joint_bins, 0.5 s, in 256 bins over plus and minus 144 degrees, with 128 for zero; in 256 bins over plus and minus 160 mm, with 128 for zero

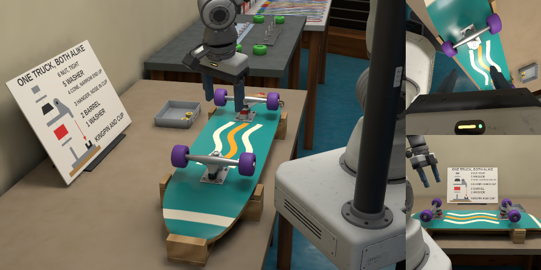R joints -59 1 131 -19 51 -46, 281 261 1084, 20 -16 -97, 88 47 10, 70. Torso joints 553. Base. Camera -651 718 1489, 83 -36 -43, -41 -91 -3

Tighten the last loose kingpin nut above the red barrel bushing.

done
